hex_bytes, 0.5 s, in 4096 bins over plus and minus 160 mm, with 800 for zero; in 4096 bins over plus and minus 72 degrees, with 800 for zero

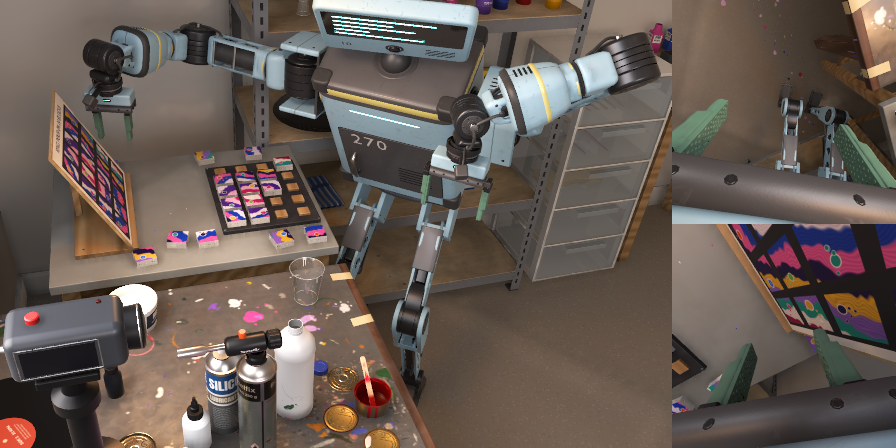R -511 867 1563, -1 100 3, -100 -1 2, 60. L 286 814 1224, -1 100 1, -91 -2 40, 110. Base. Camera 1026, 3 58 81, 100 -5 0

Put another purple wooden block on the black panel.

6D39406D2833805E6874D800800800800800800000800800800
